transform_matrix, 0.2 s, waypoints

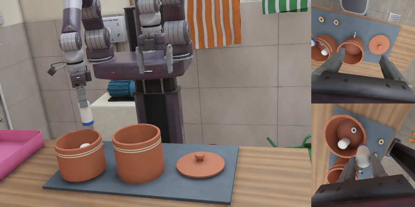R 458 -86 262, -1 0 -100, -87 -49 1, 40. L 391 187 359, 1 0 -100, 0 100 0, 94. Base. Camera 1516 558 663, -89 -31 -34, -28 95 -11
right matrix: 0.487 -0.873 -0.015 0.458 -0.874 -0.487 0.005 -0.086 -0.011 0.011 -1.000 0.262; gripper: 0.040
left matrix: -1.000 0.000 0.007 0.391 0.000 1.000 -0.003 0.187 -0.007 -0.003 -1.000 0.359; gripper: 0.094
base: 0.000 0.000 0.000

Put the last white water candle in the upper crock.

right matrix: 0.821 -0.571 -0.009 0.493 -0.571 -0.821 0.002 -0.108 -0.009 0.003 -1.000 0.262; gripper: 0.030
left matrix: -1.000 0.000 0.006 0.391 0.000 1.000 -0.003 0.187 -0.006 -0.003 -1.000 0.359
